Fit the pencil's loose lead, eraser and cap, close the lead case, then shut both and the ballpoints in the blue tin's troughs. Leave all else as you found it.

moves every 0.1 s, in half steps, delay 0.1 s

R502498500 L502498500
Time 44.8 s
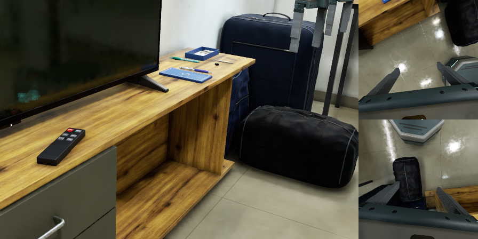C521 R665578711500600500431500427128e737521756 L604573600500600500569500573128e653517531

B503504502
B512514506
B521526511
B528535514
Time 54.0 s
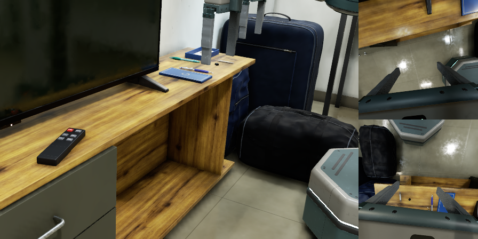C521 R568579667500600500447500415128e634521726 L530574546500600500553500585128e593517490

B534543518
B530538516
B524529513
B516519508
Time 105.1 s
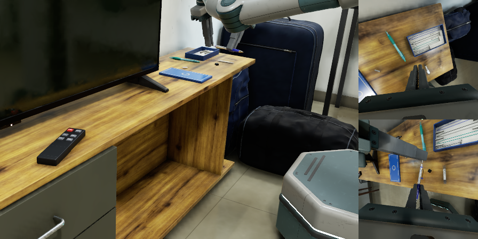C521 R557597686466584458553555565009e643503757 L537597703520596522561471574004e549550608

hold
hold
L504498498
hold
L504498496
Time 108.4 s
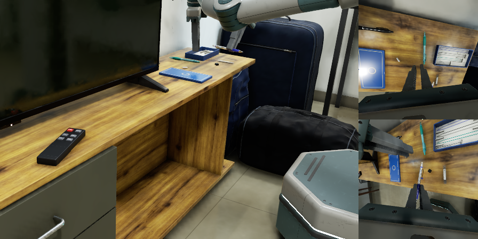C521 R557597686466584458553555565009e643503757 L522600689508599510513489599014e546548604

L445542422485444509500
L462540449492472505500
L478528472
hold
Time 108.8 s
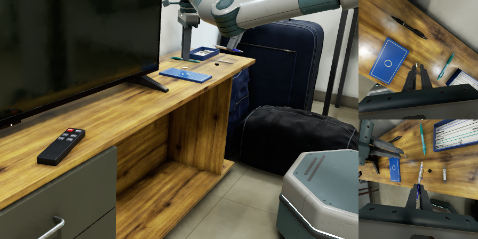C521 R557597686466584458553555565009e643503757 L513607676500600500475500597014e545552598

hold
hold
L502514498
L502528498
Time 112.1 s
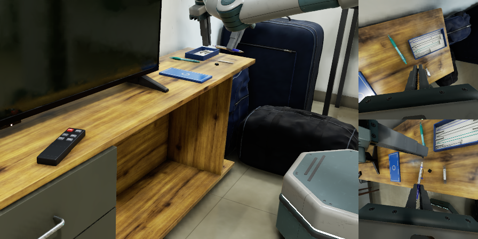C521 R557597686466584458553555565009e643503757 L535597704517596523560471574006e549549609

hold
L502498498
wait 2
L504498496
L506498496
L505498494
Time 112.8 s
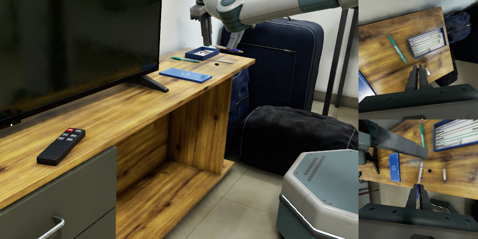C521 R557597686466584458553555565009e643503757 L536597704518596523560471574006e549549609

L505498494
L505498494500502500500
hold
hold
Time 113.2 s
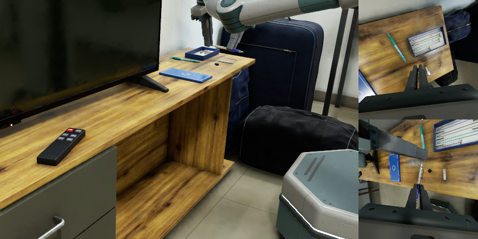C521 R557597686466584458553555565009e643503757 L537597703518596523561471574006e549550608

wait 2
L502498498
L504498496
hold
L505498494
Le498498496
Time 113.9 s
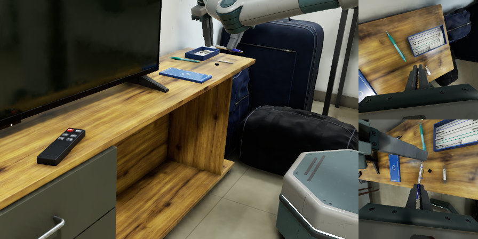C521 R557597686466584458553555565009e643503757 L537597703518596523561471574006e549550608

hold
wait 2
L502498498
hold
hold
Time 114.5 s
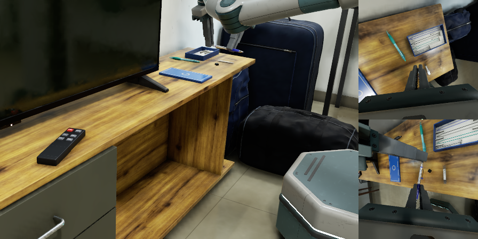C521 R557597686466584458553555565009e643503757 L538597702518596523561471574006e549550607

L504498496
L507498491
L509498491
L511498489
L511498489
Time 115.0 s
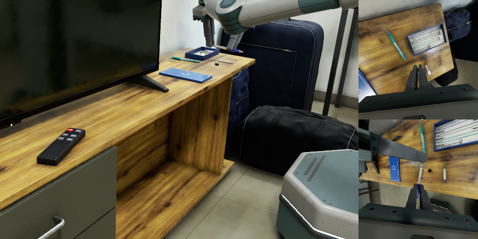C521 R557597686466584458553555565009e643503757 L539597702517596523561471574006e548551606

L513498489
L513498489
L515498489
hold
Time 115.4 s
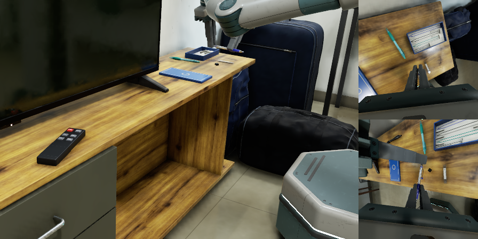C521 R557597686466584457553555565009e643503757 L540597700517596523561471574006e548552604

hold
hold
L508496495500500498514
hold
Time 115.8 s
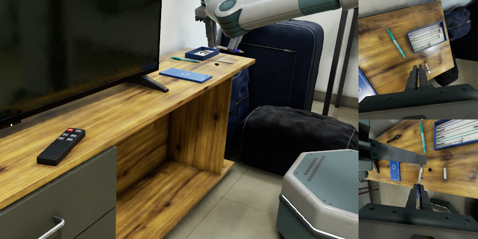C521 R557597685466584457553554565009e643503757 L540597700517596523561471574006e548553604

L504496496
hold
L496498500
L477498518
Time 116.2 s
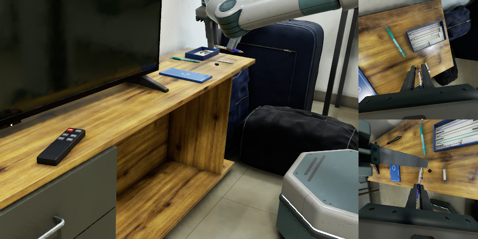C521 R557597686466584458553555565009e643503757 L541597700518596523561471574020e548553603

R500498496500502498500 L452494528
R498504494501516490500 L428482502
R493510491502534478500 L416470457
R487516483503556464500 L426462404498500502500
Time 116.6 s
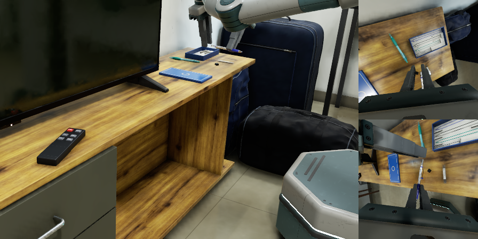C521 R556597686466585459557553562009e642502757 L533596702518596523561471574020e548549608

R482520477506574453500e406450428 L449464370496500504500e453500396
R480522476508584447500e401470422 L485476349493500507500
R480522476510590449500e403484418 L515488338489500509500
R482522477512590455500e409490417 L536496332487500509500e464508353
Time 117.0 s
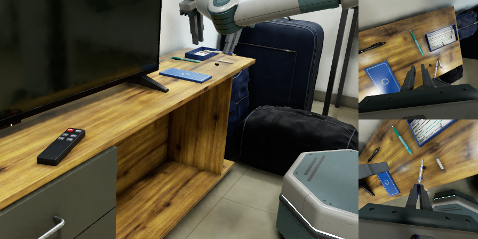C521 R553601682476593473589532533009e629495747 L525591681515597521561474575020e541548592

R484520479515586463500e414486411 L544498332485500509500e465480344
R484518481515580469500e420484410 L546500330485500509500e469468346
R487516483516574473500e431494415 L548500331485500507500e477456349
R489514483516566477500e444518434 L548502331485500507500e490464356
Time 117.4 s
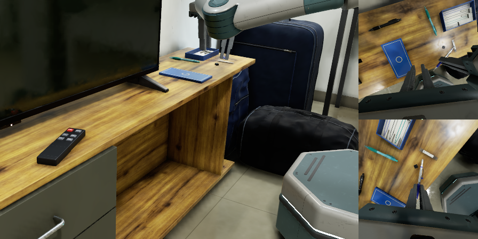C521 R550605679489599489599510488009e615493733 L531590654508599514562484577020e536548567

R491516487514558481500e453532448 L548500331485502507500e501470363
R493526489511542485500e465540461 L548498333485502507500e511480367
R497538492505528490500e471540468 L545498342485500507500e514470374
R500542496504514496500 L539498364486500505500e513460393
